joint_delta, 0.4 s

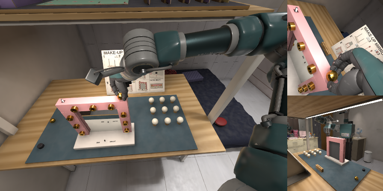R joints 128 45 -108 128 -97 64 -114, 450 -40 287, 0 0 -100, 94 35 0, 20, tips 15 31 124, 24 68 125, 6 65 126, -10 40 66, -21 39 60. Torso joints 648. Base. Head -17 45. Camera 131 -28 593, 68 -21 -71, -29 -96 0

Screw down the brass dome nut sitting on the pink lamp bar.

R543321473453553734999482t503521492i498486497m499489495r500500495l501500496 T501 B500500500
